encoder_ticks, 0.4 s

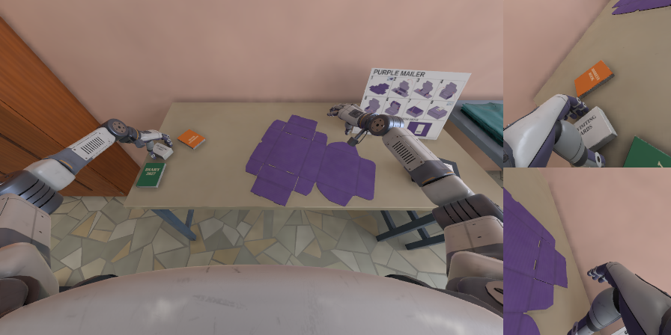R joints 43 50 -40 72 73 -27 -43, 729 -393 905, 54 -14 -83, 71 60 37, 96, tips 15 -12 123, 21 106 124, 4 106 125, -13 107 122, -28 104 102. L joints 58 51 -69 53 103 -44 -44, 658 428 799, 0 0 -100, -86 51 0, 82, tips 15 2 125, 21 -95 126, 4 -95 125, -13 -96 122, -28 -97 106. Torso joints 701. Base. Head 0 54. Camera 123 0 1402, 58 0 -81, 0 -100 0
2533,2613,1593,2869,2882,1737,1559,96,15,-12,123,21,106,124,4,106,125,-13,107,122,-28,104,102,2708,2626,1257,2651,3217,1547,1545,82,15,2,125,21,-95,126,4,-95,125,-13,-96,122,-28,-97,106,701,0,0,2048,2048,2666

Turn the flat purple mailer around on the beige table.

2549,2593,1599,2836,3012,1669,1652,96,15,-12,123,21,106,124,4,106,125,-13,107,122,-28,104,102,2709,2627,1257,2653,3216,1546,1546,82,15,2,125,21,-96,126,4,-96,125,-13,-96,122,-28,-97,106,700,0,0,2048,2046,2665
